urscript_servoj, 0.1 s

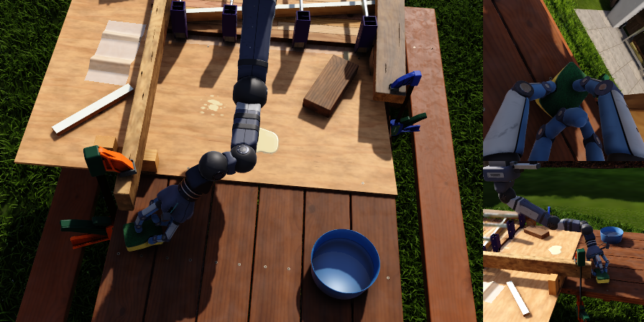R joints 1 55 44 64 -47 89, 624 -227 48, 40 -61 -68, -89 -44 -13, 42, tips 0 -28 148, 31 0 147, 0 30 149, 21 0 94. Torso joints 220. Base. Camera 1250 32 1381, -54 -3 -84, -9 100 2
servoj([0.0141, 0.9547, 0.7645, 1.1118, -0.8287, 1.5612])
rq_move(184)
set_thumb([0.000, -0.028, 0.148])
set_index([0.031, 0.000, 0.147])
set_middle([0.000, 0.030, 0.149])
set_ring([0.021, 0.000, 0.094])
set_torso([0.220])
set_base([0.000, 0.000, 0.0000])

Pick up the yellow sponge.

servoj([-0.0255, 0.9154, 0.9647, 1.2436, -0.8987, 1.3382])
rq_move(209)
set_thumb([0.000, -0.023, 0.147])
set_middle([-0.001, 0.021, 0.147])
set_ring([0.021, 0.000, 0.095])
